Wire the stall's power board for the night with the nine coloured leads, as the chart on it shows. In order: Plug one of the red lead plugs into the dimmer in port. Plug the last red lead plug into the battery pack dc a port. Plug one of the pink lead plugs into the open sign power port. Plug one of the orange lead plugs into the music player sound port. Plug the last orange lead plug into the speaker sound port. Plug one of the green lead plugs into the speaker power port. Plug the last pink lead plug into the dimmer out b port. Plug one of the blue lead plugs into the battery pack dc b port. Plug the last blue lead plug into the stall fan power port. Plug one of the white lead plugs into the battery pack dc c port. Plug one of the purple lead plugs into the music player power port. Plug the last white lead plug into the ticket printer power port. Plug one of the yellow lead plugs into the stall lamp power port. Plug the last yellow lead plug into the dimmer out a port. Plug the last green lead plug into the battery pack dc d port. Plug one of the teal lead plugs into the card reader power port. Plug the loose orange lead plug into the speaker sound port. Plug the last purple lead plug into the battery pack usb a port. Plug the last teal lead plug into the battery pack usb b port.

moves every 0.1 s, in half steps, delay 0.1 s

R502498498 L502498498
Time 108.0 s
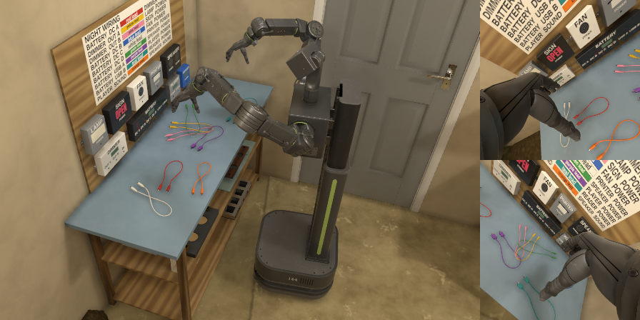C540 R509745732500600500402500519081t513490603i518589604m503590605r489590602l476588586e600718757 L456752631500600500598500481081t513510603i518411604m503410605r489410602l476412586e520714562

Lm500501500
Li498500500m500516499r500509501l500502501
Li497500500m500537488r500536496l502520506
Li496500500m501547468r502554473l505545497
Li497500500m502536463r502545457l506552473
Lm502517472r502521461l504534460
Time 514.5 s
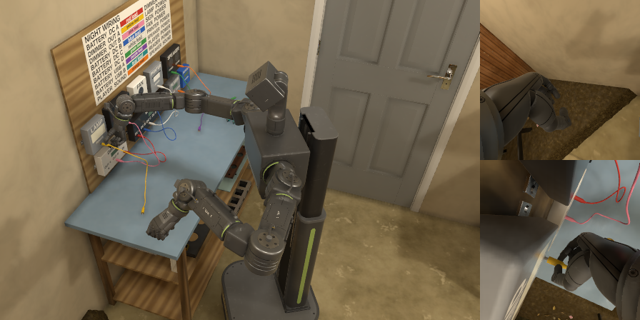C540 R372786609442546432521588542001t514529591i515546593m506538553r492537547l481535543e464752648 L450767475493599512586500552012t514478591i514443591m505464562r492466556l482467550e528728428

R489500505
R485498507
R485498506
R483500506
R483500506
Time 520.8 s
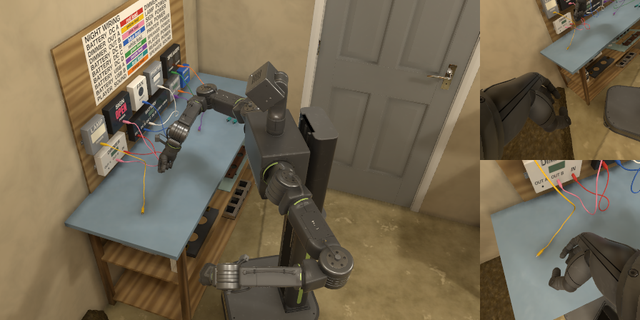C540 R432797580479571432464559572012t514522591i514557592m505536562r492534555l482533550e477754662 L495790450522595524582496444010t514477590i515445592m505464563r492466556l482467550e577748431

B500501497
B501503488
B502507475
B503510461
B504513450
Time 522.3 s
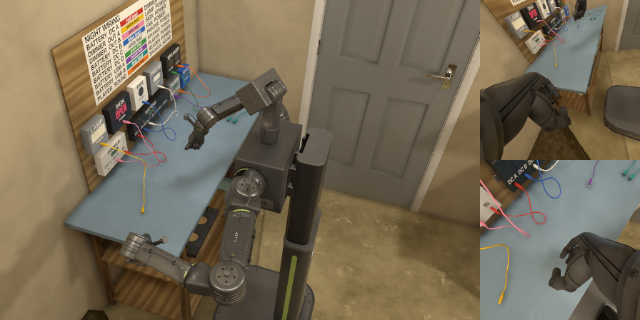C540 R455797620447571453507559581012t514522591i514557592m505536562r492534555l482533550e535754666 L442790475531594509541496409010t514477590i515445592m505464563r492466556l482467550e504748417

B502507474
B501504487
B500502492
B498504485
B497508472
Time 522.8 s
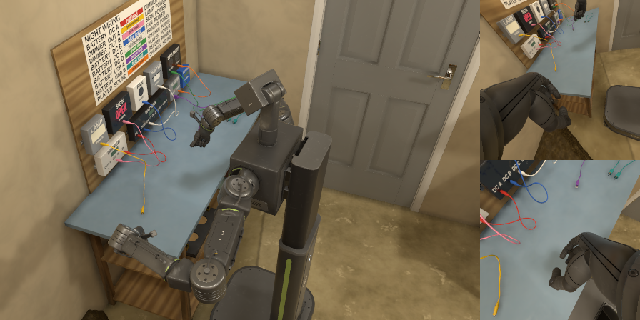C540 R460797624443571458513559580012t514522591i514557592m505536562r492534555l482533550e545754664 L436790481532594507534496406010t514477590i515445592m505464563r492466556l482467550e492748418

B496512459
B495515448
B494517439
B493519432
B493520427
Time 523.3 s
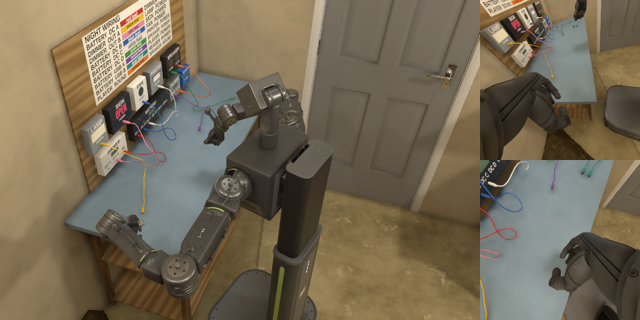C540 R478797631436571469528559576012t514522591i514557592m505536562r492534555l482533550e565754656 L427790495533595501516496401010t514477590i515445592m505464563r492466556l482467550e473748422

B493521425
B494521427
B494520431
B494518436
B495515445
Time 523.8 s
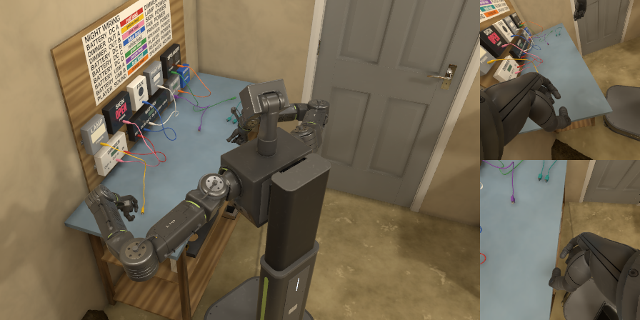C540 R504797634430571487547559566012t514522591i514557592m505536562r492534555l482533550e595754634 L418790517532594492488496401010t514477590i515445592m505464563r492466556l482467550e443748435

B496512456
B497509468
B498505481
B498502492
B497502490
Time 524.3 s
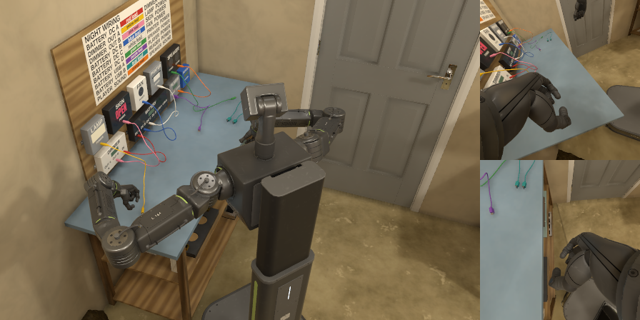C540 R517797633429571496555559559012t514522591i514557592m505536562r492534555l482533550e609754620 L417790528531594488476496403010t514477590i515445592m505464563r492466556l482467550e428748445

B495503478
B492506464
B489508453
B487510442
B485511434
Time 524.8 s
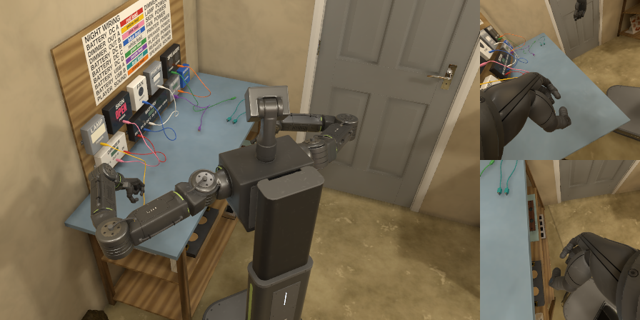C540 R532797630429571505562559552012t514522591i514557592m505536562r492534555l482533550e620754607 L420790538529595484464496407010t514477590i515445592m505464563r492466556l482467550e422748452

B484512429
B484512426
B484513425
B484512427
B484511432
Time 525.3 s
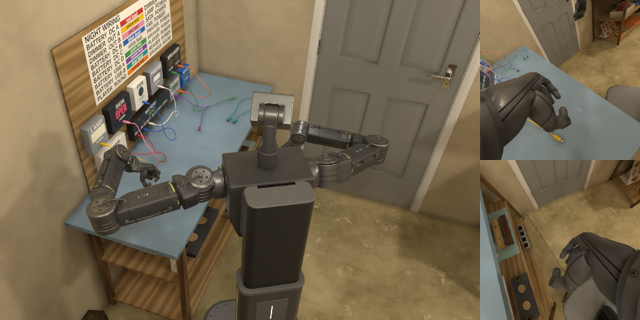C540 R563797617433570524574559533012t514522591i514557592m505536562r492534555l482533550e641754572 L430790558523595477440496420010t514477590i515445592m505464563r492466556l482467550e409748475

B486510440
B488509449
B491507460
B494504472
B497502485
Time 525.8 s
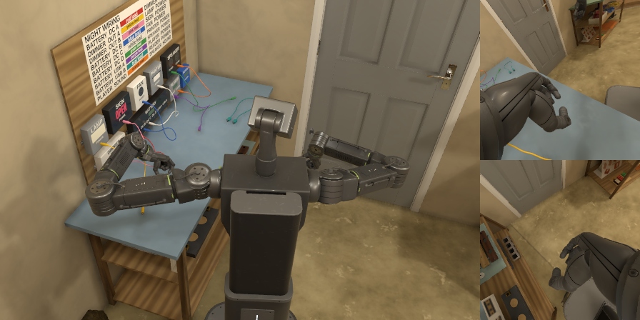C540 R582797602439570536579559518012t514522591i514557592m505536562r492534555l482533550e650754540 L440790570519595473426496433010t514477590i515445592m505464563r492466556l482467550e403748494

hold
hold
hold
hold
L499500496
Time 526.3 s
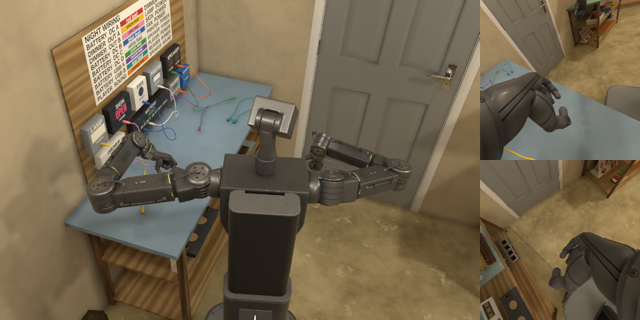C540 R583797601440571537579559517012t514522591i514557592m505536562r492534555l482533550e651754536 L441790572518595473425496434010t514477590i515445592m505464563r492466556l482467550e403748497

L491506498500506500500
L479514497500512498500
L455534500497522497500e494484528
L433554505497528497500
L416576511497534495500
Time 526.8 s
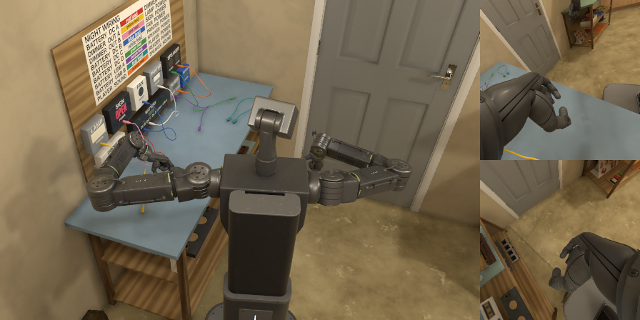C540 R583797600440571537579559517012t514522591i514557592m505536562r492534555l482533550e651754536 L436794571517594470419496441010t514477590i515445592m505464563r492466556l482467550e402747498

L407592517499534494500
L409604517499532496500
L417606515500526498500
L432600509500518502500
L448594506500512502500
